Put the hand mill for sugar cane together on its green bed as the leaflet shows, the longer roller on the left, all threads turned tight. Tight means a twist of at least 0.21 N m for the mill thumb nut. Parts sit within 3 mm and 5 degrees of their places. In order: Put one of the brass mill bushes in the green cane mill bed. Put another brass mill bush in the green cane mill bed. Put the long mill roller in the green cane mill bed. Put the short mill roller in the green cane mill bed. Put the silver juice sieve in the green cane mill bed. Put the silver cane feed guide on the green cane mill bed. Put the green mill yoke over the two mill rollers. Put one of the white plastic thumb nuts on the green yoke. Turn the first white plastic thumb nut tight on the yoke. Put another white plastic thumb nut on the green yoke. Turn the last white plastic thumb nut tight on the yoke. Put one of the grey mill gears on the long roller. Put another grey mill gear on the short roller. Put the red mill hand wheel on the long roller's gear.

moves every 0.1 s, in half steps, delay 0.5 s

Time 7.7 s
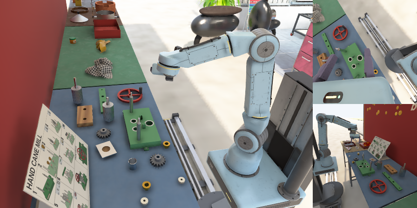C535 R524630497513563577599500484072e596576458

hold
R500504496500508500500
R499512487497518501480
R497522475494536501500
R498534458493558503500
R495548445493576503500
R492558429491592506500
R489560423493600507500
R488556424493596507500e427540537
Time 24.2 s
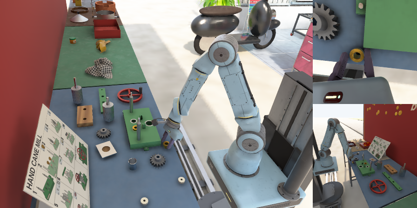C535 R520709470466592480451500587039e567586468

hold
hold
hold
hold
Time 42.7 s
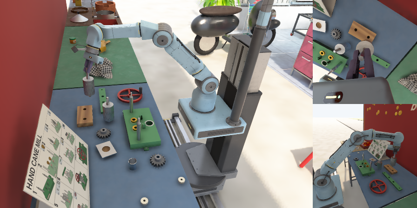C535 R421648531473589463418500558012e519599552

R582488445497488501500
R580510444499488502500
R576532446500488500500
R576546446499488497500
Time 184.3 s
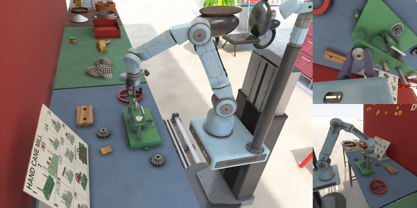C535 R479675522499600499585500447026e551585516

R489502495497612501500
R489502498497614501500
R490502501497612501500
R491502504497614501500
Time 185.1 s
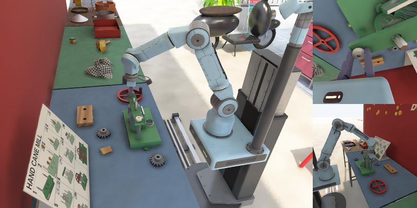C535 R476675520498600500482500402026e548587506

R500502512497620501500e486518463
R503502511498618503500e487516464
R505502510498618503500e488518462
R508502510499616502500e488520459
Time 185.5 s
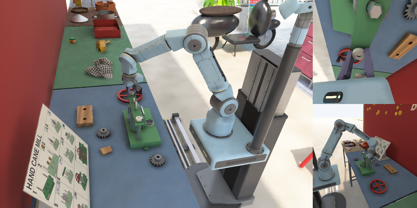C535 R474675522499600502414500449026e545590499

R511502509499618502500e488524455
R513502506499616502500
R514502504499618502500
R514502500499620502500
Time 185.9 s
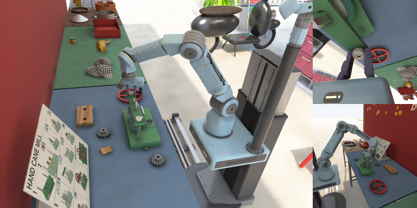C535 R474675525501600501410500544026e541594491

R514502497499620502500
R513502494500616500500
R513502491500616500500
R511502490499608502500
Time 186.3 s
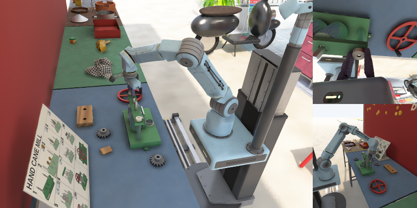C535 R475676527502600501466500594026e538600481

R506500490499586502500
R505500492500558500500
R501500494500528500500
hold
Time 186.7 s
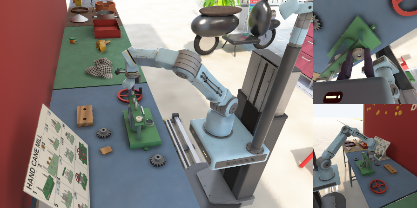C535 R478676527502600499551500586026e534609470

hold
R501500498500500500515
hold
hold
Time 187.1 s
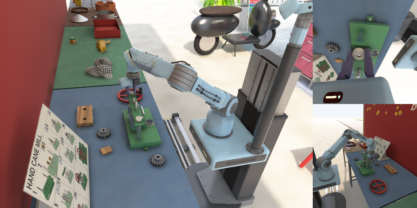C535 R479676525501600499590499545026e532616464

hold
hold
hold
R500500500
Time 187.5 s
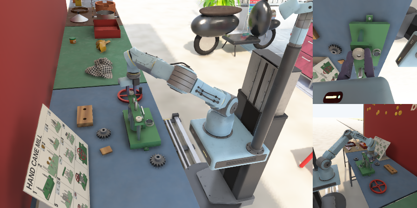C535 R479676525501600499590499544028e532617464

R506500501
R508500505500490500500
R505500508500468500500
R496500510500440500500
R490500512500410500500
R487500513501392498500
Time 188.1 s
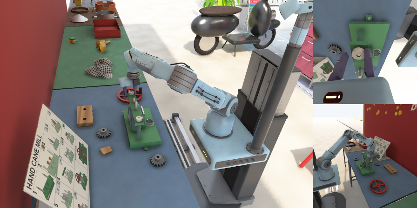C535 R480676525501600499590499544041e532616464

R482500510501384498500
R481500504500384500500
R480498502500384500500
R480498497500384500500
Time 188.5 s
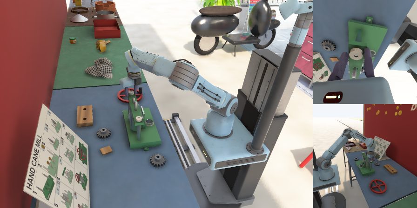C535 R480676527501600499571500570041e534610469

R482500491500386500500
R484500488500384500500
R488500485502382501500
R491500485503384499500
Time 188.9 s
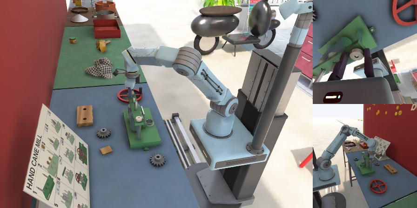C535 R476676528502600501481500598041e538600482

R495500482501386498500
R498500480501384498500
R504500479501382498500
R507500481501384498500
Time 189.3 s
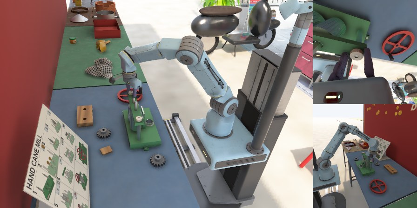C535 R472676526500600501412499548041e541594491

R511500483500382500500
R515500488500386500500
R518498490500388500500
R519500493501390498500
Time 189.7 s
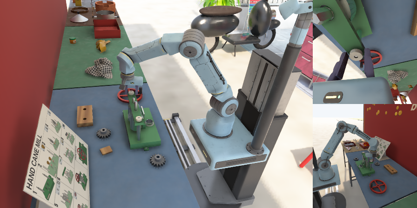C535 R472676522499600501407500464041e544591499

R518500497503390499500
R518500502502390501500
R517498506500392500500
R516500508501396498500
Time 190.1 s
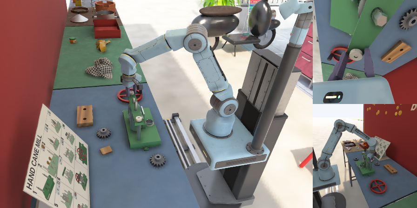C535 R474676519499600500458499409041e548587506

R512502507501412498500
R509500508500432500491
R499500509500462500500
R492500509500488500477
